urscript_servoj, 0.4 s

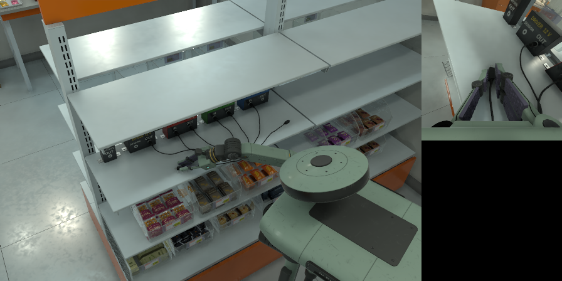R joints 84 89 -67 129 -91 54 -7, 725 -25 24, 71 44 -55, 67 -66 34, 13. Torso joints 599. Base. Camera -132 809 1251, 48 -57 -67, -76 -65 1
servoj([1.4714, 1.5530, -1.1607, 2.2463, -1.5844, 0.9423, -0.1140])
rq_move(227)
set_torso([0.599])
set_base([0.000, 0.000, 0.0000])

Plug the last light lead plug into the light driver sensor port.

servoj([1.4701, 1.5562, -1.1571, 2.2447, -1.5806, 0.9452, -0.1131])
rq_move(255)
set_base([0.000, 0.000, -0.0001])
